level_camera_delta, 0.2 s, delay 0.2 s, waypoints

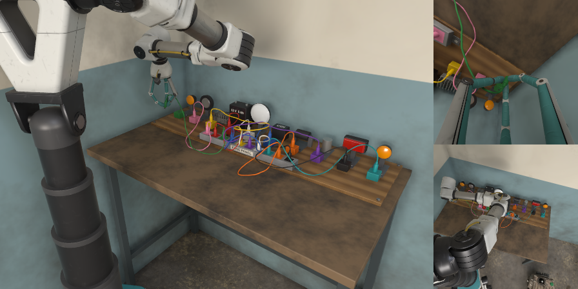R -216 478 1310, -1 94 33, -84 -19 51, 7, tips 0 -9 198, 10 6 198, -8 4 198. Base. Camera 608, -1 46 89, 100 1 0

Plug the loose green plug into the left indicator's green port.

R509496547503469487501t500515495i480488491m519489491 B500500500
